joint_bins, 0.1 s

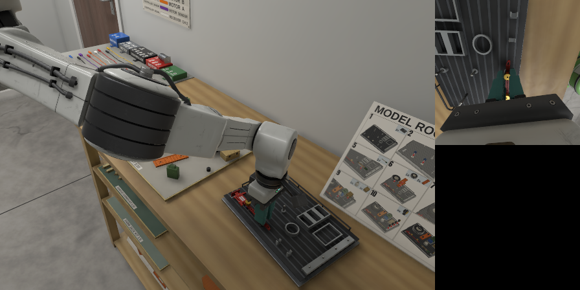R joints 83 93 -122 101 86 -58 -76, 703 -378 55, 0 0 -100, -100 -7 0, 14. Torso joints 477. Base. Camera 270 -661 649, 55 58 -60, 74 -67 3

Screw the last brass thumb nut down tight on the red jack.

128 126 128 127 126 128 173 0 132 128 128 128
